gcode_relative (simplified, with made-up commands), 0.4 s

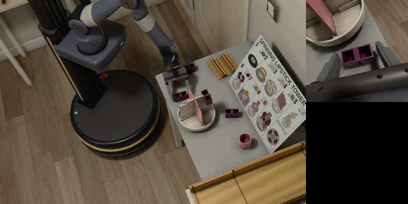R 588 -39 34, 51 -54 -66, -73 -69 0, 76. Base. Camera 1237 -880 1636, -39 39 -83, 85 51 -15

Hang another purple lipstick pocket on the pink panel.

G91 G1 X0.1 Y0.0 Z0.0 A-0.1 B0.1 C0.0 S38.0
